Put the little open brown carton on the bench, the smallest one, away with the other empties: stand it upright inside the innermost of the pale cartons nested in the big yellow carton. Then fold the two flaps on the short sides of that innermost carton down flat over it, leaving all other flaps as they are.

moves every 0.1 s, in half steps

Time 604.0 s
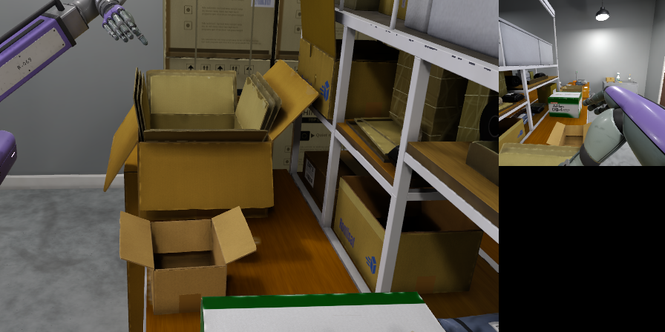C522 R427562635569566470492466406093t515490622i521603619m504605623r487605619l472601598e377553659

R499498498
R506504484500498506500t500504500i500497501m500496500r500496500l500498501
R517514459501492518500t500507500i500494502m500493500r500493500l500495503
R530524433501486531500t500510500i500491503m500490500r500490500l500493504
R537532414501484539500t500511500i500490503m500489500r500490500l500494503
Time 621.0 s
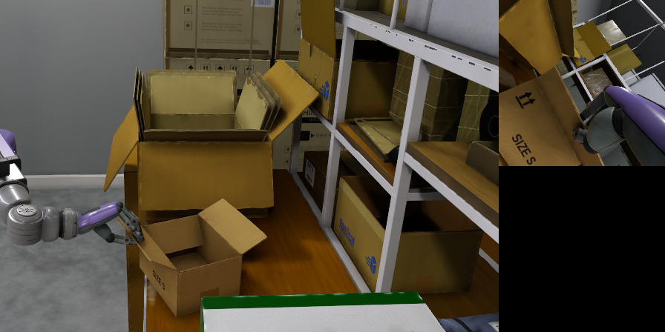C522 R447651515575565506551436557000t515541621i520557621m502551624r488549619l472552607e381630513

R498466501e499468502
R498476501
Rt501516493i500495499m503488494
hold
hold
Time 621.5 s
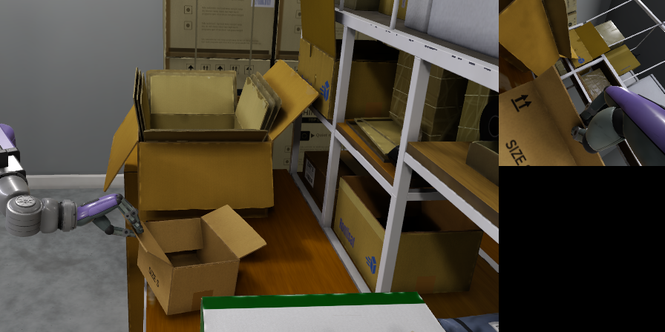C522 R447647515575565506551436557000t518541622i521556621m509551624r488549619l472552607e381625513

Rt498516493i500497499m496491496
Rm496490495
R501490502m497488494
R500472500
R500458500
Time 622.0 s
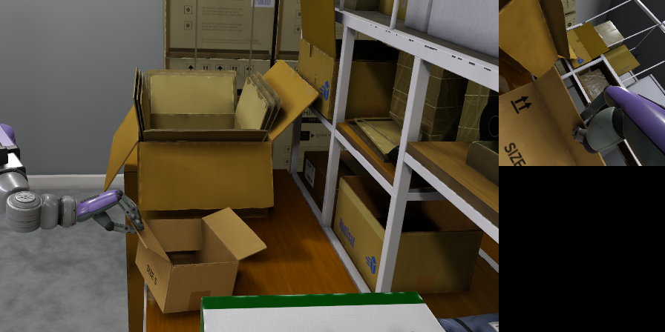C522 R447643515575566506552436557000t516541622i521556621m502550624r488549619l472552607e381623513

R500456500
R501466502
R498480501502500499500
R498492501t499516493m503488494
hold
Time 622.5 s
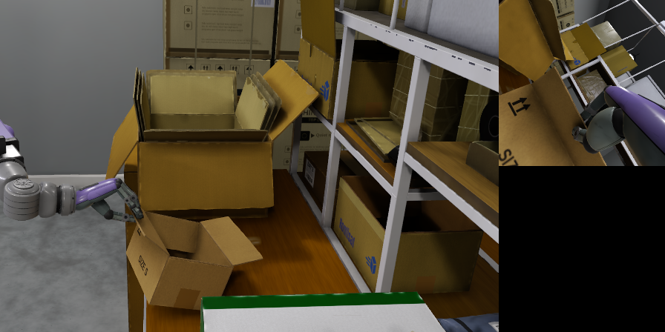C522 R447638515575566506552436556000t516541622i521557622m505551624r488549619l472552607e381617513

hold
Rt497516493m498489494
hold
R500500500
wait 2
R504476507501500496500
R509448516502500491500
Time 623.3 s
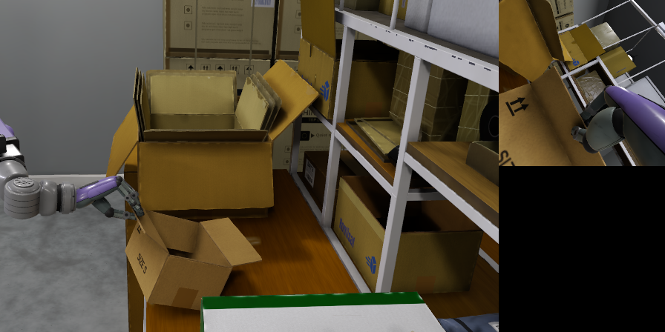C522 R448635516577564506550434556000t517541622i521556621m507551624r488549619l472552607e381617513

R511420524502498487500
R512404528504496484500t496516492i500498499m498488493
R515396529506496484500
R515394529506496486500
R515392529506496486500t495515493m498487493
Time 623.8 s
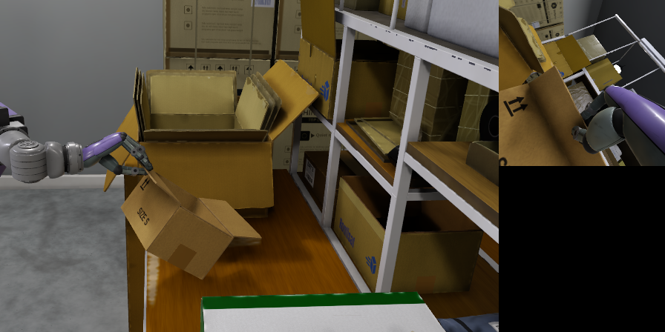C522 R451610523583555511541427555000t517541621i521557622m507551624r488549619l472552607e383603517

R515394531507494488500
R516394533505492488500
R514396533505492490500
R515396537503492491500
R515396542504490493500
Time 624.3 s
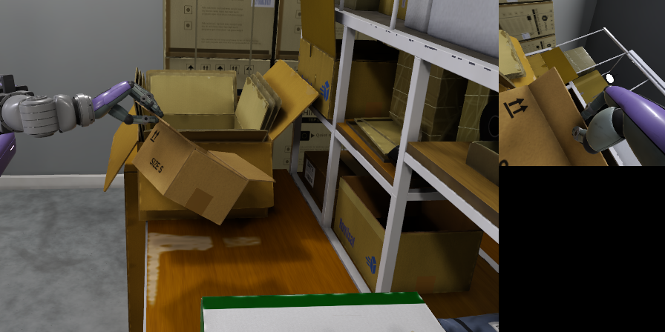C522 R456583532586548518532423555000t516541621i521557622m505551624r488549619l472552607e387585521

R516400547504486493500
R515402552503484495500
R516408560503482495500
R514412569503480497500
R515424577501476498500
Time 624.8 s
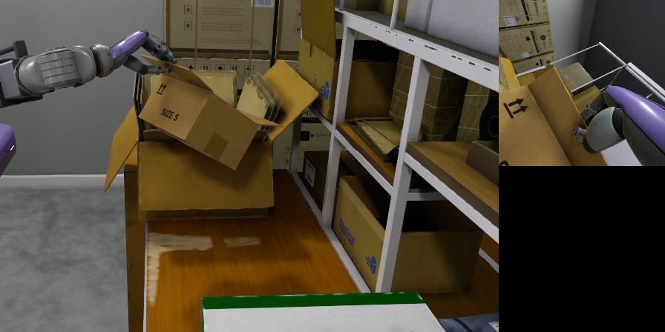C522 R460560547583546531521421558000t516541621i521557622m505551624r488549619l472552607e395567527

R513434584501472498500
R513448592501468498500
R511460599500468500500
R510476603500468500500
R507486608500466500500
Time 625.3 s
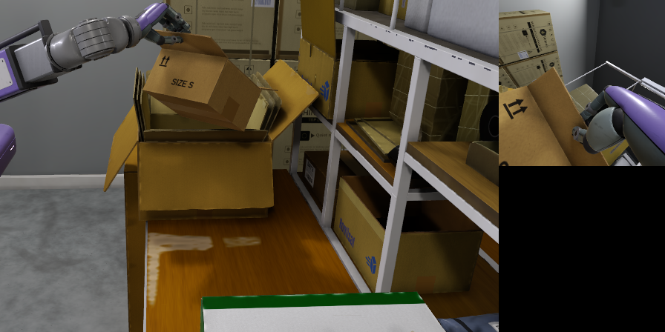C522 R463549573572546552505422562000t516541621i521557622m505551624r488549619l472552607e407556537

R507500608500464500500m500486492
R507512607498464501500
R507522607498466501500
R504526605498468501500
R504532603498468501500
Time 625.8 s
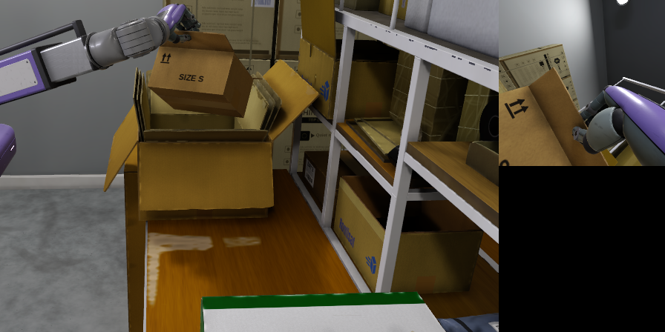C522 R464553601553548570487423563000t516541621i521557622m504551624r488549619l472552607e421557553

R503538601496468501500
R504542599496470501500
R504546599494472502500t496514494
R504548597494474502500
R503552599492474500500
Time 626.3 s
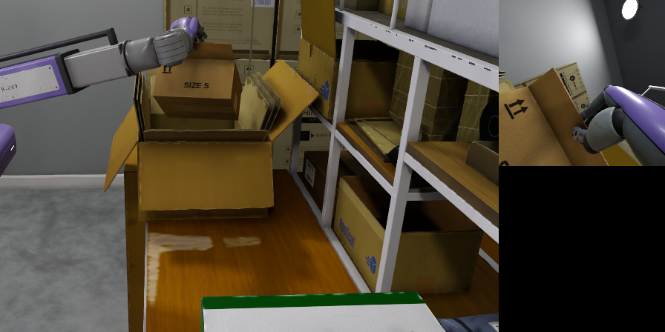C522 R465565627533552578473426561000t516541621i521557622m504551624r488549619l472552607e434564572

R504554597492474500500
R503556593489476499500
R504558591487478500500
R504558589485480498500
R503558587485482498500
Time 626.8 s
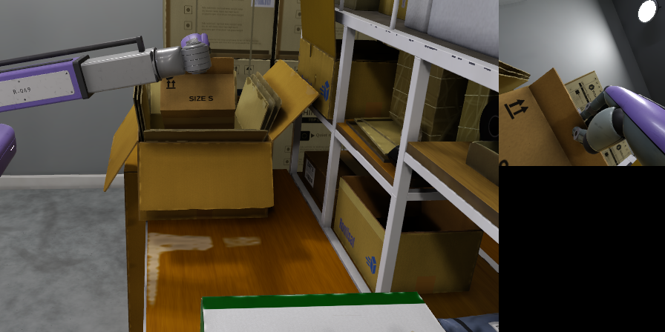C522 R467580651518561577460433562000t516541621i521557622m504551624r488549619l472552607e446571593

R504558582482484497500
R503548566485488498500
R502536548487492498500
R499518523
R498504507
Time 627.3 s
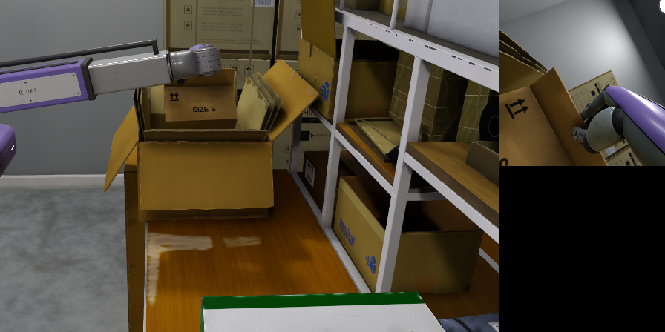C522 R467590665513569572454440566000t516541621i521557622m504551624r488549619l472552607e452575608

hold
R499498496500500500500
R498502499
R497520505501500502500
R497542511501500504500
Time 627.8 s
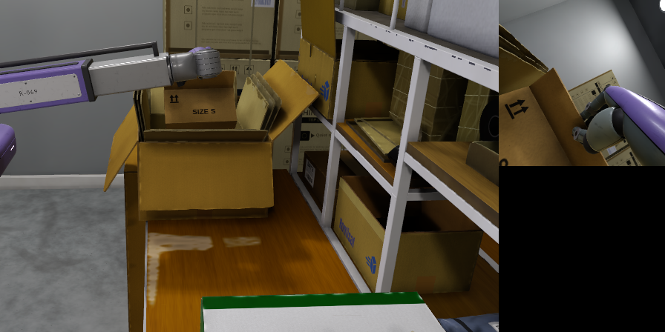C522 R467593666512569571455440566000t516541621i521557622m504551624r488549619l472552607e452577609

R497562518502500506500
R496574522504500507500t495514494m501486492
R496572522504500507500
R497566520502500506500
R496554516501500504500
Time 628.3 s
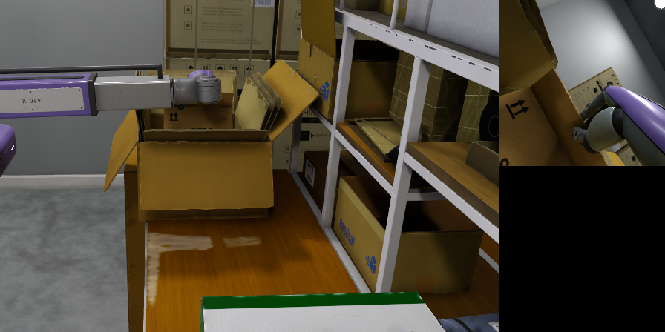C522 R467611671508568573458436564000t515541622i521557622m504550624r488549619l472552607e453593613

R495544512
R497538509
R497536509
R495534506
R496528501
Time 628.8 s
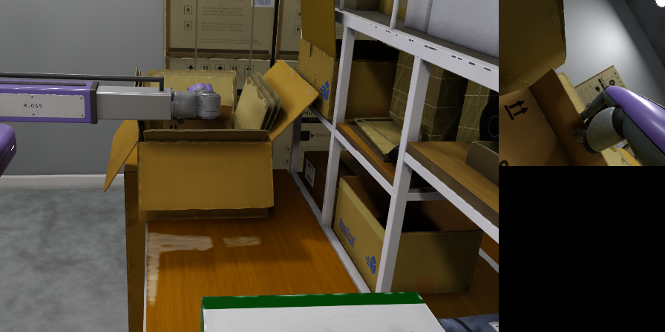C522 R466622674508568573458435564000t515541622i521557622m504551624r488549619l472552607e453603616

R500520492496500499500
R502512485493500498500
R500506485
hold
hold
hold
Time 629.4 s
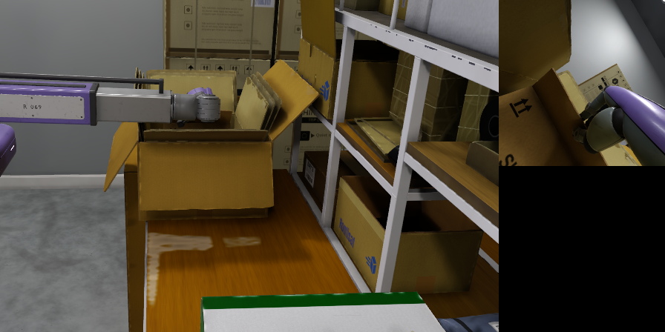C522 R467624672508570571458438566000t515541622i521557622m504551624r488549619l472552607e453604615

R497498497494502502500t497507497i500499500m501492496
R496496493488504502500t501500500i500501500m500499500
R497498482482504501500t500499500m500501500r500501500l500501500
R498502473477504501500
R500508465473506502500t499500499i500501500m500501499r500502500l500502500
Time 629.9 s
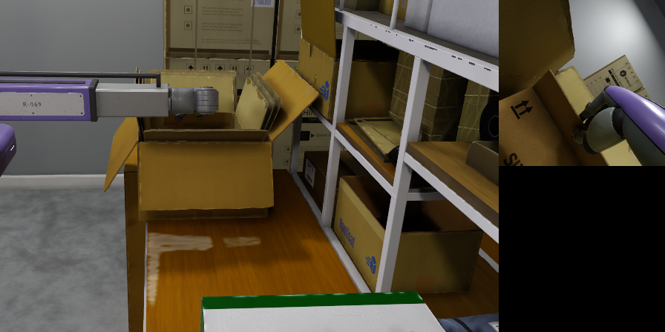C522 R467625668510579560461447575001t515539622i521558622m504552624r488550619l472553607e451600614

R502512458471508502500t500499499i500502500m500501499r500502500l500502500
R505520455473508502500t500495500i500505501m500506500r500506500l500505501
R507528454473508502500t500491500i500508501m500511499r500512500l499511501
R508534456477506501500t500489501i500511501m500511500r500518501l500513501
R507534460480506502500t500489500i500512500m500510499r500511500
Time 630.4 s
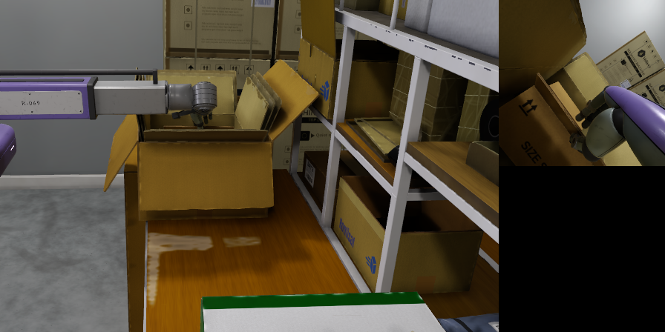C522 R468633656511591541467465587022t515529622i521568623m504564623r488565620l472565608e450596610

R507530467486504502500t500489500i500511500m500512500r500511500l501511500
R504524472488504502500t500489500i500511500m500513500r500510500l500514499
R503514476492502500500t500489500i500511500m500513500r500511500l501511499
R503502476494502500500t500489500i500511500m500512500r500513500l500511498
R504490478t500489500i500511499m500511500r500513500l501508498
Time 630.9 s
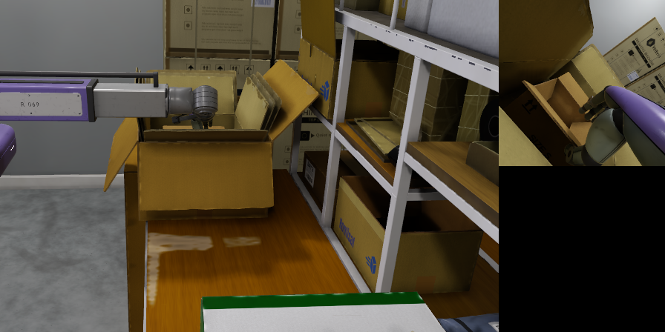C522 R470637649511594533470472591057t515512622i521586623m504583623r488582620l473582606e451598606

R502482479i500506499l500508498
R501472481i500502500l499506498
R501462483i500499500l499504499
R500450485
R500440487t500501500i500499500
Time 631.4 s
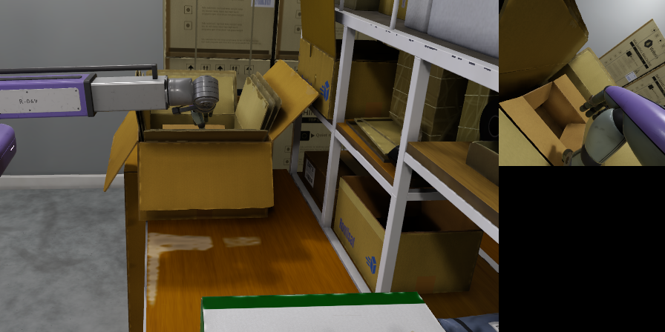C522 R470628645511594533470472591067t515506622i521589623m504588623r487589620l472589604e452591603

R500436487
R501440489
R500450492
R500464492
R498480494
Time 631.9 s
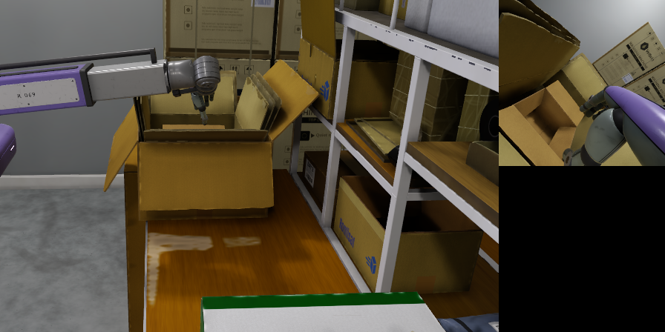C522 R471616643511594533470472591066t515507622i521589623m504588623r487589620l472589604e452580601

hold
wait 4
R497496497
hold
hold
hold
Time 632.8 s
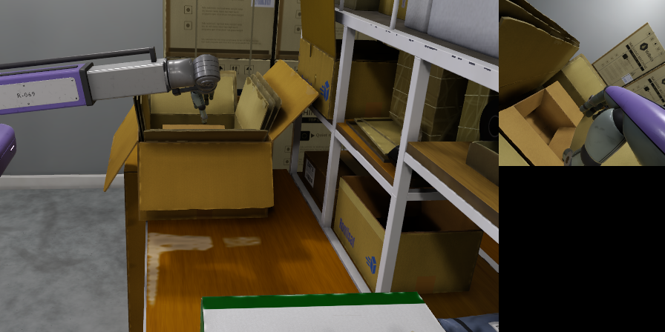C522 R471615643511594533470472591066t515507622i521589623m504588623r487589620l472589604e452579601

R499488496t500497500i500503500m500503500r500503500l500503499
R499486496t500493500i500506499m500507500r500506500l500505498
Rt500490500i500508498m500510500r500508500l500507497
Rt500489500i500509498m500511500r500509500l500508496
Rt500489500i500509498m500511500r500510500l500507496
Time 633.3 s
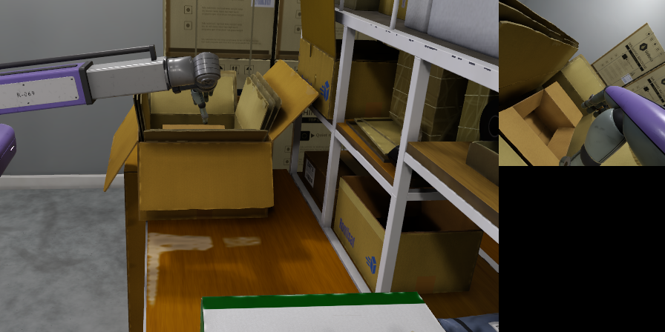C522 R471614643511594533470472591088t515496622i521598621m504600623r487599620l472598601e452578600

R498498499i500507498r500506500l500505497
hold
R497496497r500502500l500501500
R498488486500504492500l500501500
R500478473499510482500
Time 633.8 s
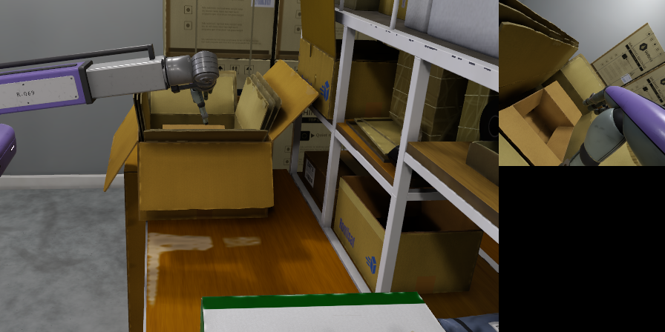C522 R471613641515593532470473592093t515490622i521604619m504605623r487605620l472602598e451577600

R503468455498514473500
R508466441497516470500
R521470423499516469500
R532480405500514471500r500501500
R542488396499514475500
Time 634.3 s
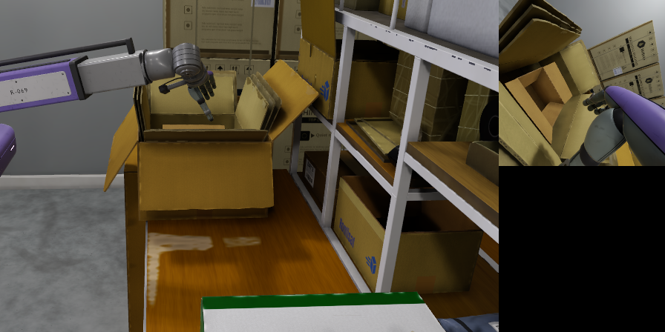C522 R477606623542587528477481595093t515490622i521604619m504605623r487606620l472602598e441572587

R545490393497514476500
R542492398496512478500
R538500405496510480500
R527520431496508487500
R514536464498506492500
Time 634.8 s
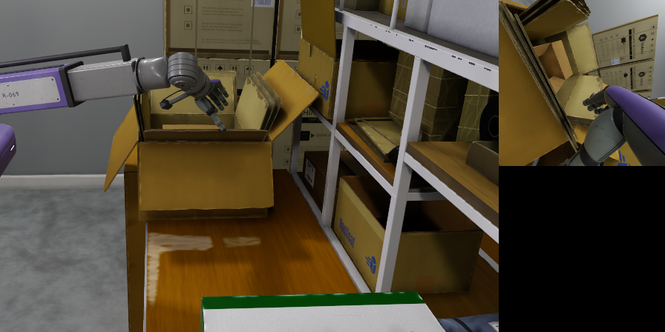C522 R487607601557580521483487598093t515490622i521604619m504605623r487606619l472602598e442573568

R504528486499502496500
R499510496
hold
hold
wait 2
R501512489
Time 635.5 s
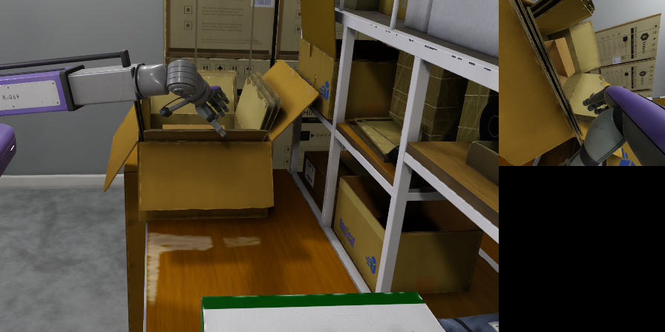C522 R487610600558579521483487598093t515490622i521604619m504605623r487606619l472602598e442576567

R502526479
R504532472
R503530476
R500524487
R498518501
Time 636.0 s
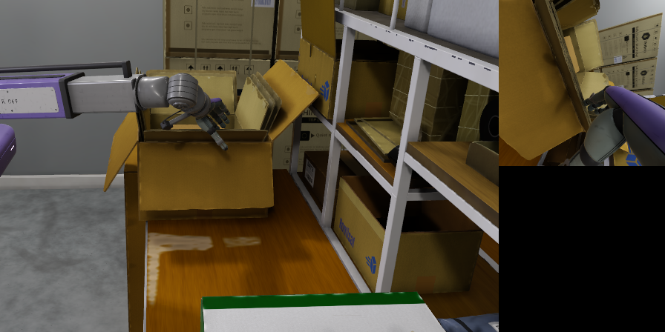C522 R488617595558579521483487598093t515490622i521604619m504605623r487606619l472602598e443583563

R497510509
R494504516
R494494521498502499500
R493484527
R491474532494504500500
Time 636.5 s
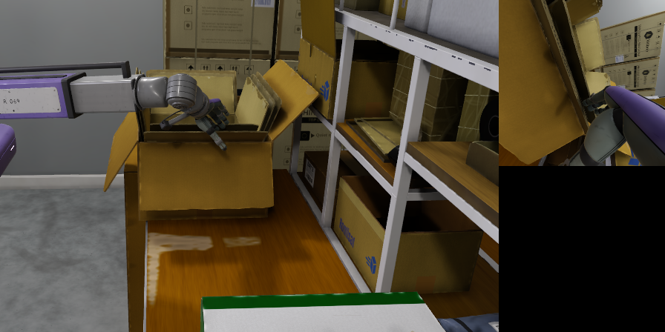C522 R487618599558579519484488598093t515490622i521604619m504605623r487606619l472602598e441583567

R488468537491506498500
R483464543485510498500
R481462549483514499500
R481468562483514499500m501500499
R480476573485512498500
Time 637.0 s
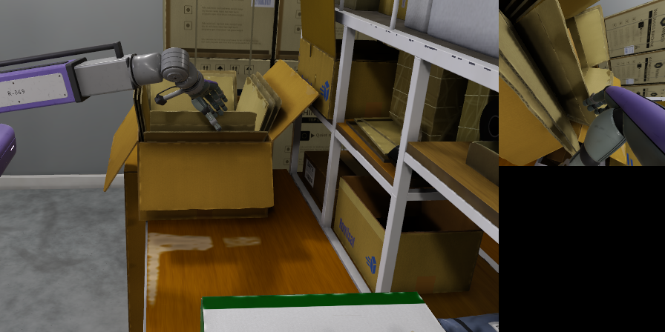C522 R484610611560580504493500600093t515490622i521604619m504604623r487606619l472602598e435573583

R480486581487510498500
R480492585487508500500
R481502589483504505500m500502500
R479512592476502511500
R481524591471500515500
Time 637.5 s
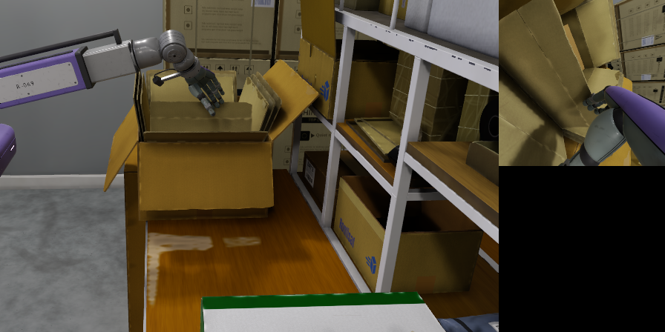C522 R480609632557581488499516599093t515490622i521603619m504606623r487606619l472602598e430569608

R481532589470500517500
R484544580470502517500m500499500
R486556573470502517500i501500500
R489566560470500517500
R491570547470500517500
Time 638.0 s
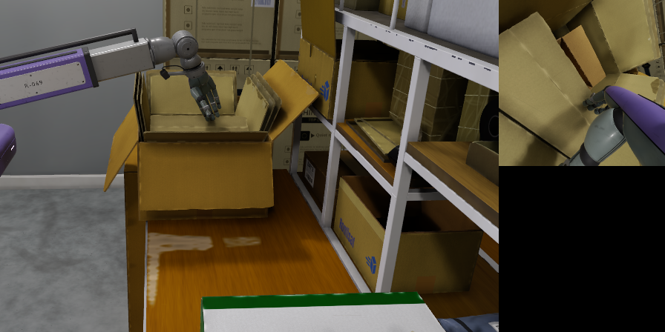C522 R476622652544582464496542591093t515490622i521603619m504605623r487606619l472602598e435573636

R492566529475500514500i500501500
R494558516482500510500
R497550505489500505500
R498542501495500504500
R498524499499500502500
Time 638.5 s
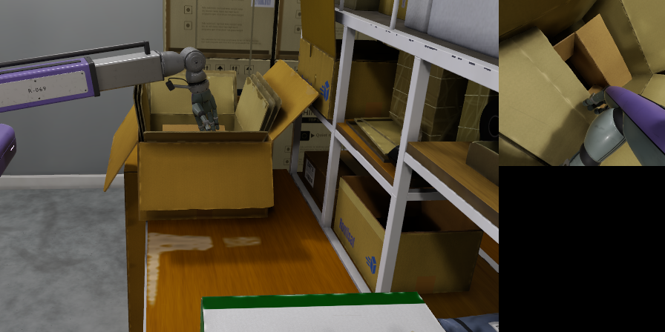C522 R475637656537579451492555583093t515490622i521604619m504605623r487606619l472602598e439584648

R498504499
R498474499
R497446503
R493426517503500497500
R488416537507498494500
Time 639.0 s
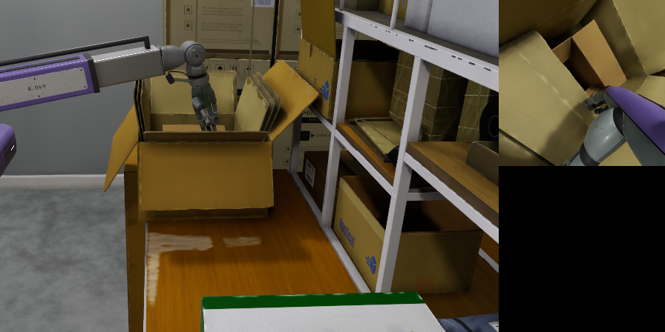C522 R474629658537580452492554584093t515490622i521604619m504605623r487606619l472602598e439577649

R480428560511498488500
R475444578515496487500
R473458590515496487500
R474464595516496485500
R474468595518496484500
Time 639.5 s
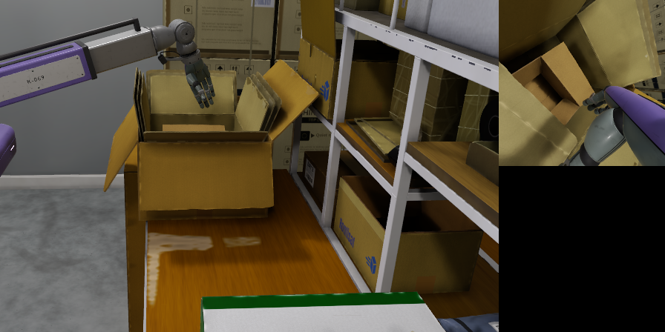C522 R469616679547580462495545589093t515490622i521604619m504605623r487606619l472602598e430567661

R472468594519494486500
R472466594519494488500
R472466594522496489500
R472468594522496489500
R474468593522494489500
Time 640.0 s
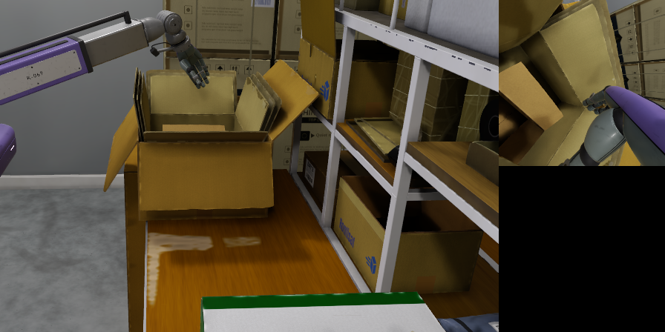C522 R463608704557579477496530595093t515490622i521604619m504605623r487606619l472602598e420564674

R474468593522494489500
R474468593522494491500
R474470589521494492500
R477476584521494492500
R483498561515496495500
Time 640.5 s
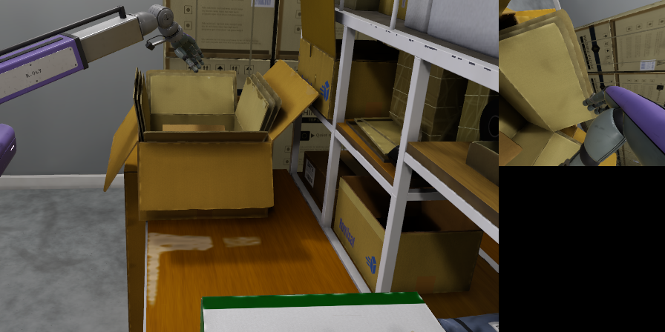C522 R458600729564577494493513599093t515490622i521604619m504605623r487606619l472602598e413562687

R488520535510496497500
R495520512506498498500
hold
hold
hold
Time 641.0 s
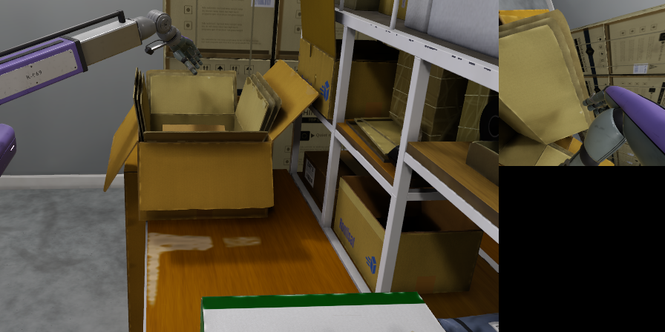C522 R456604734565576499492509599093t515490622i521604619m504605623r487606619l472602598e412566690

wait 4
R497506509
R495516525
R491522532
R492520529
R494518516
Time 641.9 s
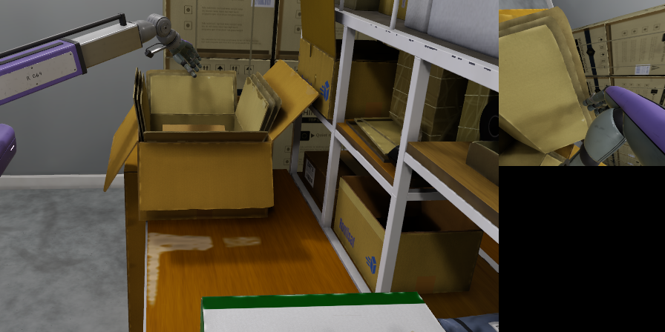C522 R455608740565576498492509599093t515490622i521604619m504605623r487606619l472602598e411570695

R499516502
R499510490
R501504483
R503496476
R505490467
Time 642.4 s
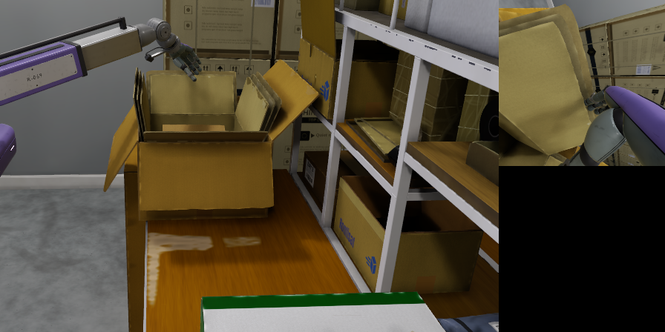C522 R455610738565576499492509599093t515490622i521605619m504605623r487606619l472602598e411572693

R505482461i500498501
R507478454
R509478445i501498501
R510482436
R512494428
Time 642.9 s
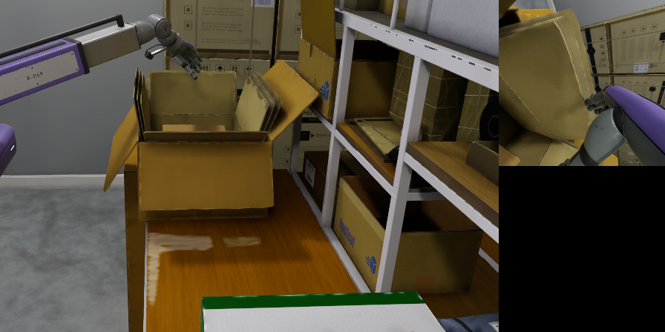C522 R457606726565576499491509599093t515490622i521604619m504605623r487606619l472602598e412569682

R514508421496500501500
R515516416485502506500
R517518416474502510500
R517524418469504514500
R518534421465504517500
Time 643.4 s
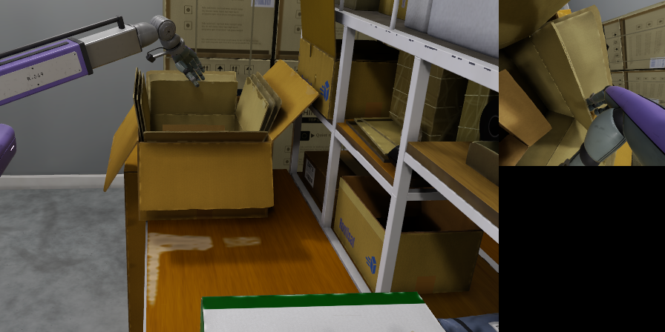C522 R461610706560579487491522597093t515490622i522603619m504605623r487606619l472602598e417568670

R517548430463504517500
R514558444465504517500
R513568459465504517500
R510570472467504514500
R507564488474504512500
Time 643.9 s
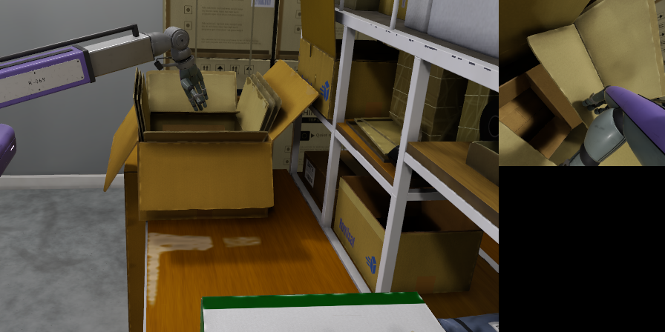C522 R464626692547579461489549587093t515490622i522603619m504605623r487606619l472602598e427575673

R503554495481502508500
R500546500487502506500
R498540501
R498524501496500501500i500501500
R498504499
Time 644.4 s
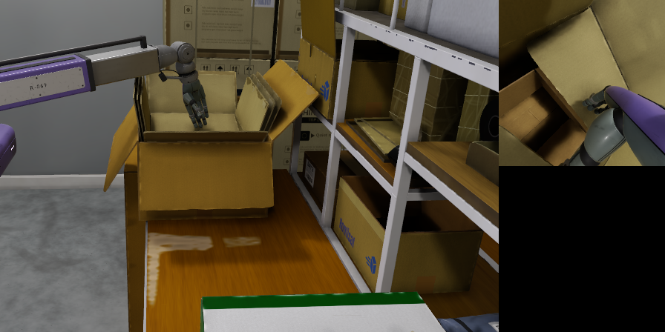C522 R465638691543577452488557581093t515490622i522603619m504605623r487606619l472602598e430585679

R499470498500500500500i499501500
R499440496
R500412492504500499500
R499396484507500496500
R502390466512500492500
